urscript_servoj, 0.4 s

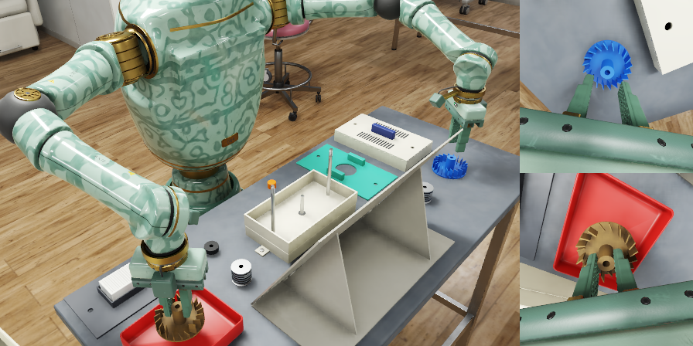R joints 115 62 -119 81 -107 89 -140, 534 -458 885, 1 0 -100, 77 64 1, 21. L joints 110 37 -118 62 -98 87 -135, 627 337 883, 1 0 -100, -76 65 -1, 35. Torso joints 258. Base. Camera 1017 -725 1536, -59 57 -58, 71 70 -3
servoj([2.0119, 1.0893, -2.0738, 1.4109, -1.8642, 1.5534, -2.4460]) # right
rq_move(207) # right
servoj([1.9190, 0.6421, -2.0605, 1.0734, -1.7116, 1.5230, -2.3640]) # left
rq_move(175) # left
set_torso([0.258])
set_base([0.000, 0.000, 0.0000])

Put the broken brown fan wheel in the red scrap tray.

servoj([1.9638, 1.0840, -2.0646, 1.4049, -1.8583, 1.5067, -2.4236]) # right
rq_move(255) # right
servoj([1.8676, 0.6363, -2.0521, 1.0671, -1.7168, 1.4708, -2.3373]) # left
set_base([0.000, 0.000, 0.0004])
